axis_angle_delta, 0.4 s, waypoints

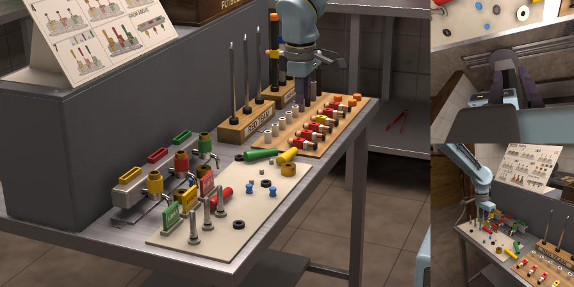R 499 -91 232, 0 0 -100, 0 -100 0, 26. Base. Camera 8 1260 741, 42 -82 -39, -89 -44 -4

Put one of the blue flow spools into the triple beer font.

position: 4.1 4.8 -14.9; rotation: -0.60 -0.37 -0.71 0.6
base: 0.0 0.0 0.0
